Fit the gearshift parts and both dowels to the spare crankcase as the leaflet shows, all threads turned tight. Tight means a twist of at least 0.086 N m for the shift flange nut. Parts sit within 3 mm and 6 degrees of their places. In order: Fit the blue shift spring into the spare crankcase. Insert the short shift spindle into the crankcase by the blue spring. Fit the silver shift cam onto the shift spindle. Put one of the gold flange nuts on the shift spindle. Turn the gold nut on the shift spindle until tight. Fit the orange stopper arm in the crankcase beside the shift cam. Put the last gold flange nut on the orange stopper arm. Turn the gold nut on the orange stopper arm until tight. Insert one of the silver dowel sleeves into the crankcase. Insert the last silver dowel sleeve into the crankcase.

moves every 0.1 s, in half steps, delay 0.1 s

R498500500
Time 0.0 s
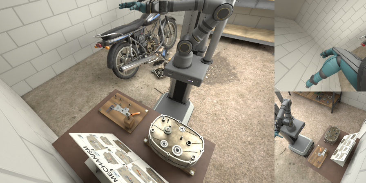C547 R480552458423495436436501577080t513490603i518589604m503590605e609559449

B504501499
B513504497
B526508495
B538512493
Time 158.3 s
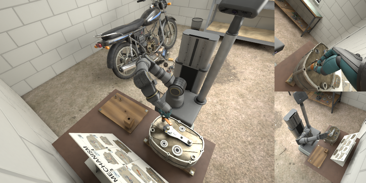C547 R525638338504600496572495431003t513528605i513552605m506537562e510621430

R500500502500614500500t502511496i502488496m500500497e606448582
R500500500500622500500t503515495i503484494
R500500500500624500500t502514495
R502500500500624500500m500500497e645440519
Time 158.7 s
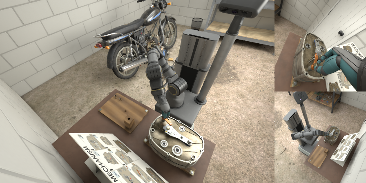C547 R525638338500600495510495401001t513530604i514551605m506537560e532611442

R502500500500624500500i501485494
R500500498500624500500t503513495m500500497e617454467
R500500498500626500500m500500497
R500500498500626500500
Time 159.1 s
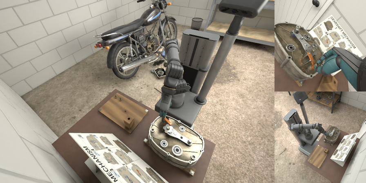C547 R525638338497600497438495422001t513530604i513550605m506537557e554602438

R500500498498626500500
R500500498498624500500m500500498e522466394
R498500498500624500500
R499500496500624500500
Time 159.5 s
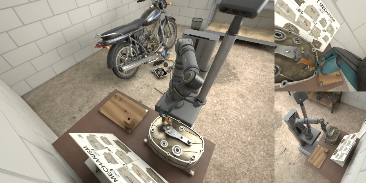C547 R525638338495600499401495488001t514530604i513550605m506537554e561595420

R498500498500618502500m500501499
R498500498500600502500
R496500499500574500500t501508498i501492498
R496500499500542500500t500501500i500499500m500499500
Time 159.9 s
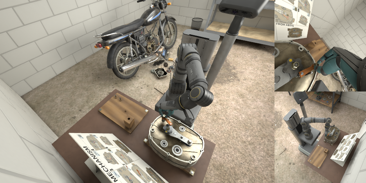C547 R525639338495600502413495549001t513530604i513550605m506538553e559594404

R496500499500518500500t500499500i500501500
R498500500t501499500i500502500m500499501
Rt501498500i500502500
Rt501498500i500502500
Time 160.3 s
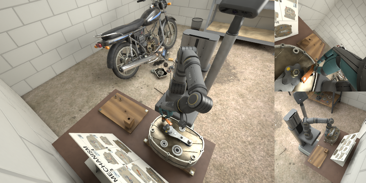C547 R525639338496600503424495565004t513527604i513552605m506537553e558595399

Rt501495500i500504500m500500502
Rt500495500i500504500m500498503
Rm500500505
R498498502500488500500m499500505
R498494502500464498500m499501505
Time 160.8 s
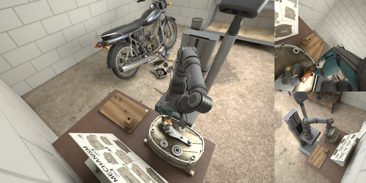C547 R525639338496600503424495565011t513522604i513557605m506535557e558595399

R500494502500432498500
R500494502500400498500
R500498502500380500500
R499498504500372500500m500500501e506518628
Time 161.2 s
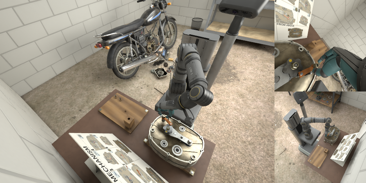C547 R525638338496600502403495525012t513522604i513557605m505536561e561595415

R498500502498370500500
R498498502498370500500
R496498501498370500500e451540599
R496498501500370500500
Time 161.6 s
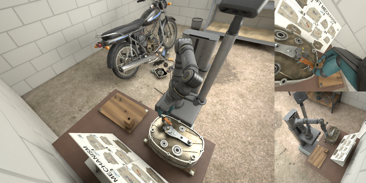C547 R525638338496600498411496456012t513522604i513557605m505536562e560598431

R496500499500370500500e396546555
R496500499500370500500
R494500497498370500500e358554506
R494500499500370500500
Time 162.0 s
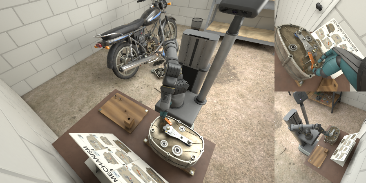C547 R525637339499600495480495402012t513522604i513557605m505536562e537609443

R494502497500370500500e354560447
R496504498500368500500
R499506496500376500500t500504500i500495500
R501506496500394500500
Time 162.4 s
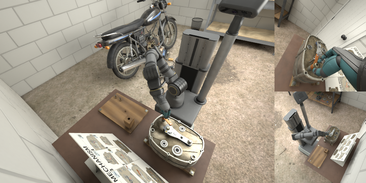C547 R524638338504600496558495419012t513522604i513557605m505536562e513619431

R501504496500422500500i500495500
R500502498500456500500t499503500i500495500
R500500498500480500500t499503500i500495500
Ri500499500
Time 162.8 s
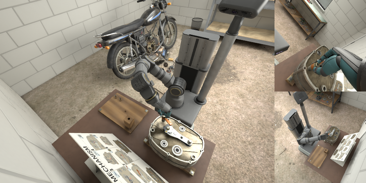C547 R525639338505600498587494451006t513526604i513552606m505536562e507622421

R500498500500508502500t500503500e499502508
R498498502500534502500t500504500
R500498502500562500500t500501500i500498499
R500500502500590500500t501504499i501491498m500500499
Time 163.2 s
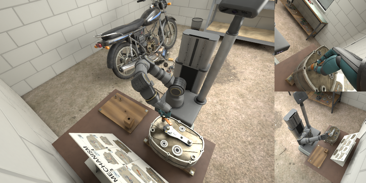C547 R525638338504600497582495443003t512529604i513552606m505536562e509621425

R500500502500606500500t501510496i502485495m500500497e589458592
R500500502500614500500t502515494i503482493
R500500502500616500500m500500497e623450564
R500500502500618500500t502513495m500500497
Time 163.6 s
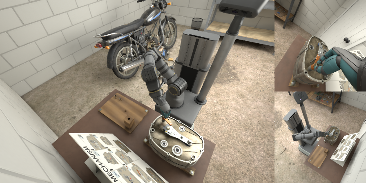C547 R525638338502600495531495405001t512530604i513550606m505536560e527613440

R500500500500618500500e635450519
R500500500500616500500m500500497
R500500500500616500500
R500500500500616500500e599462454
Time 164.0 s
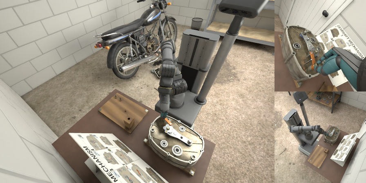C547 R525638338498600495460495409001t512530604i513550605m505537557e550604441

R500500500500618500500m500500498
R500500500502618500500
R500500498502618502500
R500500498502616502500m500501498
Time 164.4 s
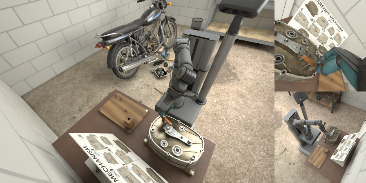C547 R525639338496600498409496459001t513530604i513550605m505537555e562597428

R500500498500616502500
R500500498500616500500
R500500498500610500500
R498500500500594500500
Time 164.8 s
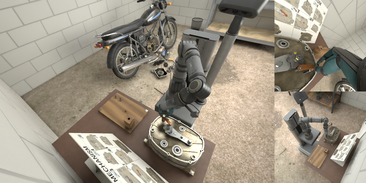C547 R525639338495600501402495521001t513529604i513550605m505538553e562594413

R498500500500568500500t501508498i501491497
R498498500500540500500t500501500i500499500
Rt500499500i500501500
Rt501499500i500502500
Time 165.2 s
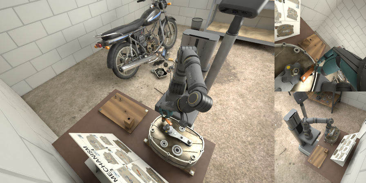C547 R525639338496600503424495565003t512528604i513551606m505538553e558595399

Rt501498500i500502500
R498500502500500500500t501498500i500502500
Rt500494500i500505500m500500502
Rt500495500m500497504
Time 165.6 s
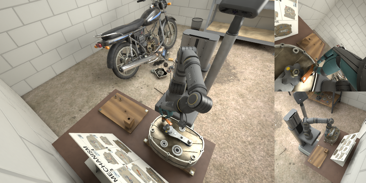C547 R525639338496600504424495565008t513525604i513554606m505538553e558595399

R498500500m500499506
R498500500500496500500m500500503
R498498500500476500500m500500502
R500494500500448500500m500500502
